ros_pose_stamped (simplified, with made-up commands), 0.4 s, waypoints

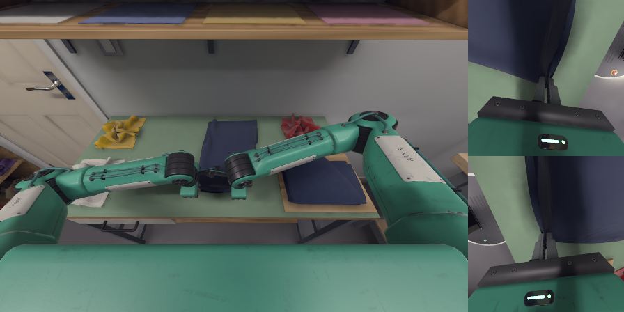R 400 -13 869, 21 1 -98, 98 1 21, 4. L 407 145 867, 20 0 -98, -98 -1 -20, 6. Base. Head 0 52. Camera 131 1 1423, 61 0 -79, 0 -100 0
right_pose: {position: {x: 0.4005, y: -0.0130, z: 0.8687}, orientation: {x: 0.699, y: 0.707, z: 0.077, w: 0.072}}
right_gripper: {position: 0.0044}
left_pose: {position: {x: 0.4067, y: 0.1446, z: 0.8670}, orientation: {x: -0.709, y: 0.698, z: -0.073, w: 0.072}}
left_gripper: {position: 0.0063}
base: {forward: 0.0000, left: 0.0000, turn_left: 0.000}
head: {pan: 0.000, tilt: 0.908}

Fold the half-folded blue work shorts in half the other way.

right_pose: {position: {x: 0.3905, y: -0.0130, z: 0.9287}, orientation: {x: 0.699, y: 0.708, z: 0.076, w: 0.071}}
right_gripper: {position: 0.0000}
left_pose: {position: {x: 0.3967, y: 0.1446, z: 0.9270}, orientation: {x: -0.708, y: 0.698, z: -0.072, w: 0.073}}
left_gripper: {position: 0.0066}
base: {forward: -0.0004, left: -0.0003, turn_left: -0.001}
